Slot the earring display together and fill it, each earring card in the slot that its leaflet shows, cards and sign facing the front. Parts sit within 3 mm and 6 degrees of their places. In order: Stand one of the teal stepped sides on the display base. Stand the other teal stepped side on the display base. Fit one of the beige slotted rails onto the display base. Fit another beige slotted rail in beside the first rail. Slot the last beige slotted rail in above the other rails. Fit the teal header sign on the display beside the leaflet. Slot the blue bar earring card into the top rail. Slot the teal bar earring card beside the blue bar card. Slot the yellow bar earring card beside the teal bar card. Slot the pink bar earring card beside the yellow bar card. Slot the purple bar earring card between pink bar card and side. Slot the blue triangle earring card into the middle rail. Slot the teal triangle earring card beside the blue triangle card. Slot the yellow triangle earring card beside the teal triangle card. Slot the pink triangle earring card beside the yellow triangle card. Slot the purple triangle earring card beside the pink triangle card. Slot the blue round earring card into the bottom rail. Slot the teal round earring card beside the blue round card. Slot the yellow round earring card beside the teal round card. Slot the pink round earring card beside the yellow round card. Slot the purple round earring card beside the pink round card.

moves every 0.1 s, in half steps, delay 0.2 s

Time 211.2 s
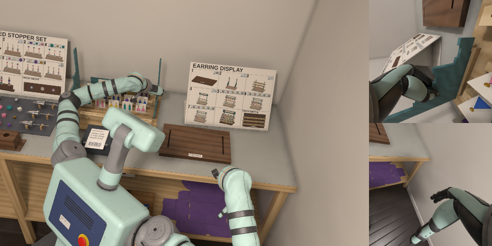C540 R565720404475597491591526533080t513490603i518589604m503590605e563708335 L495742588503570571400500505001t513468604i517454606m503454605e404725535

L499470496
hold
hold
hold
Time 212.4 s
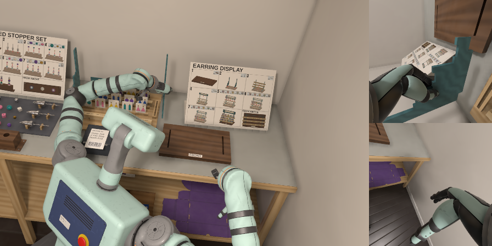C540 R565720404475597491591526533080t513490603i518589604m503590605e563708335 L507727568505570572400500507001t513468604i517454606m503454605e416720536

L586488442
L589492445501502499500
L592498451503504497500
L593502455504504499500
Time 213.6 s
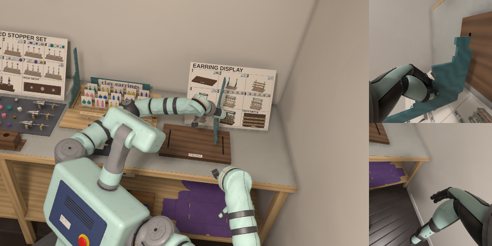C540 R566720404475597491591526533080t513490603i518589604m503590605e563708336 L570733538508566574401498513001t513468604i517454606m503454605e474720515

L511520494
hold
hold
L497498500
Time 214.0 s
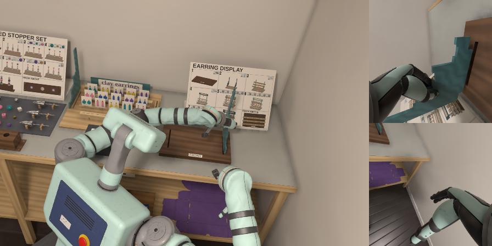C540 R566720404475597491591526533080t513490603i518589604m503590605e563708336 L577739535509566575401498513001t513468604i517454606m503454605e478722512

hold
hold
L493500499501502499500
L493504499501504499500
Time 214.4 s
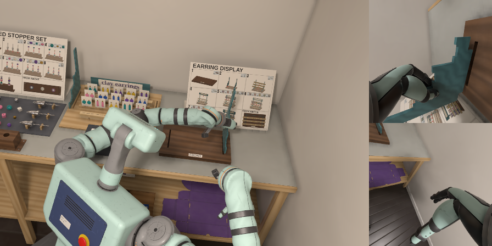C540 R566720404475596491591526533080t513490603i518589604m503590605e563708336 L577739536509566575401499513001t513468604i517454606m503454605e478723511

L494502500500504497500
L496500499
L496500499500500500500
L497500497
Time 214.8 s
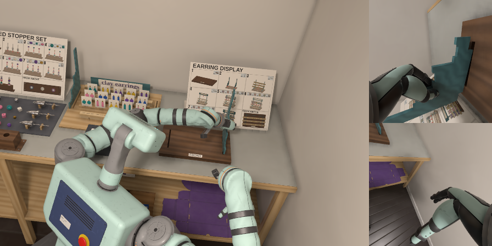C540 R565720404475596491591526533080t513490603i518589604m503590605e563708336 L577741535512566575401500516001t513468604i517454606m503454605e477724513

L499498496
L499498493
L497498492
L496498493
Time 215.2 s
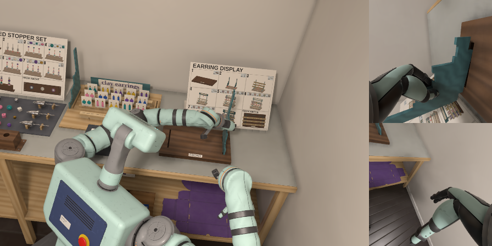C540 R566720404475596491591526533080t513490603i518589604m503590605e563708336 L577741535511566575401500516001t513468604i517454606m503454605e477724513

L493496493
L489496491
L490498493
L494498494
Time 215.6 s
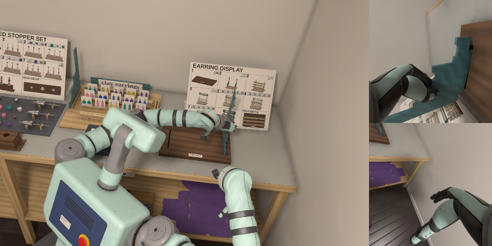C540 R566720404475596491591526533080t513490603i518589604m503590605e563708336 L576741533512566575401500516001t513468604i517454606m503454605e477724513

L497498494
L500498494
hold
hold
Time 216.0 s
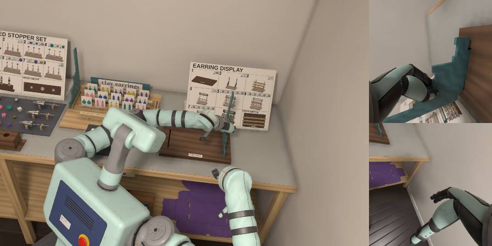C540 R566720404475596491591526533080t513490603i518589604m503590605e563708336 L576742532512566575401500516001t513468604i517454606m503454605e477725513

hold
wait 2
L494496500
hold
hold
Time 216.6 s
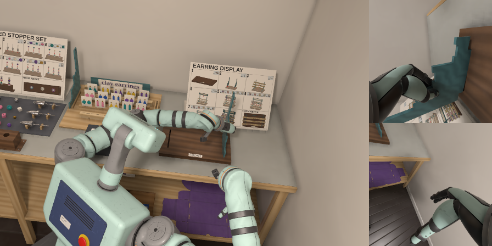C540 R566720404475596491591526533080t513490603i518589604m503590605e563708336 L576742532512566575401500516001t513468604i517454606m503454605e477725513

hold
L496496496
L494496494497502500500
L496498499494502500500
L496500504493500501500
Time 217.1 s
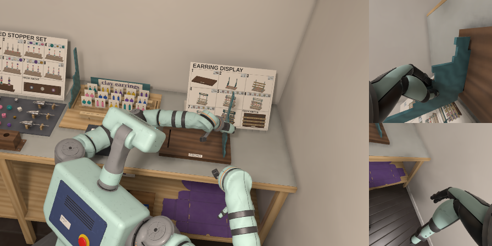C540 R566720404475596491591526533080t513490603i518589604m503590605e563708336 L576742531512566574401500516001t513468604i517454606m503454605e476725513

L497504506493500501500
L497504506493500499500
L496504504496500499500
L494504503
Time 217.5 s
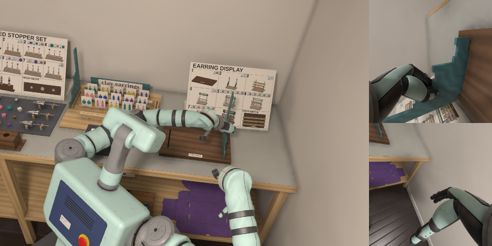C540 R566720404475596491591526533080t513490603i518589604m503590605e563708336 L576744533512570570401500516001t513468604i517454606m503454605e476725513

L497504500500496500500
L497504500500492500500
L497500500500494500500
hold
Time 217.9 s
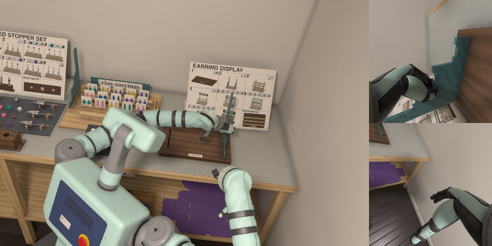C540 R566720404475596491591526533080t513490603i518589604m503590605e563708336 L576746533509571570401500513001t513468604i517454606m503454605e477726513

hold
Lt502490497i500507498m500503499
Lt500497499i500502499m500501499
Lt500501500i500499500m500499500
Lt500501500m500499500
Lt500501500i500498500m500498500
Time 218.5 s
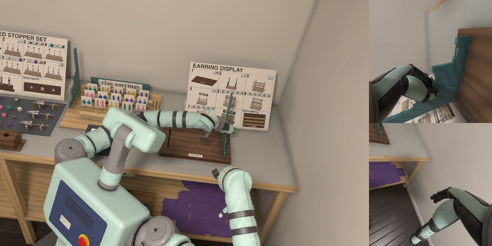C540 R566720404475596491591526533080t513490603i518589604m503590605e563708336 L576745533509571570401500513004t513470605i518452606m503453605e477726513

Lt500502500i500498500m500497500
Lt500506500i500493500m500494500
Li500494499
Lm500496500
hold
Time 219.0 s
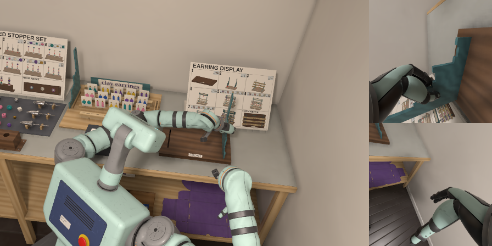C540 R565720404475596491591526533080t513490603i518589604m503590605e563708336 L576745533509571570401500513014t513474605i518447606m503448605e477726513

hold
hold
hold
hold
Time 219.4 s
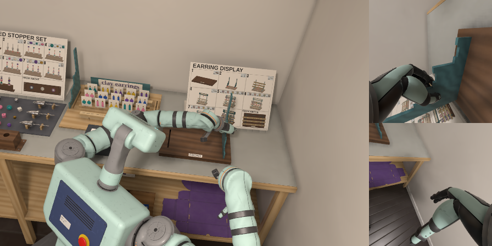C540 R566720404475596491591526533080t513490603i518589604m503590605e563708336 L576745533509571570401500513017t513475605i518445605m503446605e477726513

Le503486497
L497498497e499468499
L496496499e500460497
Le500458494
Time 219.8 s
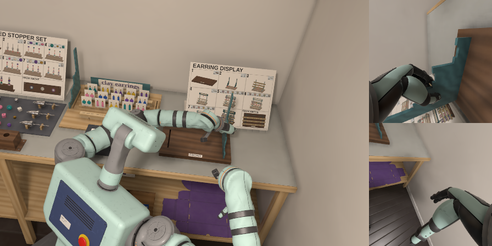C540 R565720404475596491591526533080t513490603i518589604m503590605e563708336 L576746533509571570401500513017t513476605i518445605m503446605e477722513

Le500458492
Le504468490
hold
hold
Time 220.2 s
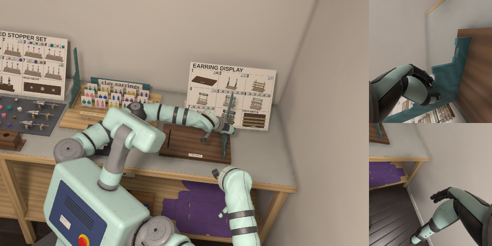C540 R565720404475597491591526533080t513490603i518589604m503590605e563708336 L576746533509570570401500513017t513476605i518445605m503446605e476713512

hold
L496482484500496500500
L496466467499494501500
L496458459499494501500
